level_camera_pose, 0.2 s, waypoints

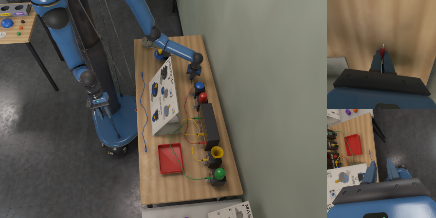R -297 1066 630, 23 90 -37, -97 19 -15, 30. L 203 1353 1119, -5 99 12, 98 7 -17, 10. Base. Camera 1379, 0 85 53, 100 0 0
R426767408523590463403519485030 L551838530495599512598507483010 B500500500

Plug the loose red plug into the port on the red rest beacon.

L551829527493599513596511475000
